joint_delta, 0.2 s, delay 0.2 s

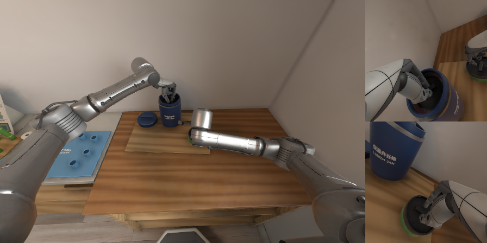R joints 45 36 -63 116 19 -99 91, 608 -116 70, 0 -1 -100, 96 -28 0, 9, tips 16 32 134, 17 69 135, 7 47 80, -11 43 72. L joints 67 34 -52 86 70 -64 4, 751 30 187, 1 -2 -100, -59 81 -2, 0, tips 17 -39 134, 17 -60 135, 7 -48 68, -11 -46 61. Torso joints 780. Base. Camera 138 -5 631, 70 -4 -71, -6 -100 0

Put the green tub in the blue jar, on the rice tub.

R491500495490491518497494t500503500i500495500m500500500r500500500 L474488489486477528487500t501486495i502513495m500501501r500501500 B500500500
